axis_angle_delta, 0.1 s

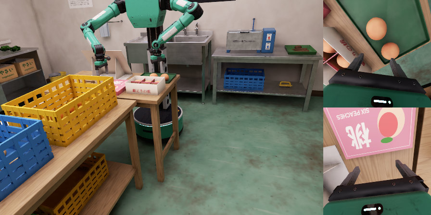R 632 -182 911, 0 -1 -100, 100 1 0, 110. L 442 233 913, 0 0 -100, -72 70 -1, 80. Base. Camera 2125 919 1435, -84 -34 -43, -35 94 -7

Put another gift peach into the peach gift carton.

right position: 0.0 0.0 0.0; gripper: 11.0
left position: -3.1 2.5 -0.9; rotation: 0.31 0.95 0.07 0.3
base: 0.0 0.0 0.0
